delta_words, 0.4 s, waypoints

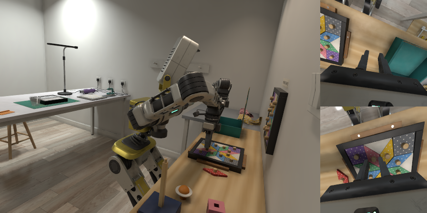R 264 363 838, 0 100 -1, 46 1 89, 28. L 375 292 1069, 0 100 0, 34 0 94, 28. Base. Camera 1214, 2 23 97, 100 -9 0

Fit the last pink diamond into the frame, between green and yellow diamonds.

R left 19 up 81 near 21 L right 0 B500500500
